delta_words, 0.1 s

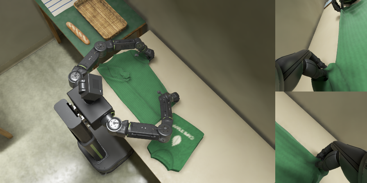R 190 1987 797, 0 100 0, 82 0 57, 0, tips 13 29 105, 23 41 105, 4 42 107, -11 38 102, -23 40 92. L 21 1988 1144, 0 100 0, -96 0 26, 0, tips 12 -31 106, 22 -40 105, 2 -41 107, -11 -38 102, -23 -40 92. Base. Camera 2030, -4 92 40, 100 4 0

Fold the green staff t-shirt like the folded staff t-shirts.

R left 2 up 15 near 3 tipaway 0t501522491i493489495m500491496r500500500l500500500 L right 2 up 18 away 3 ccw 1t502477491i495510496m502508496r500500500l500500500 B500500500
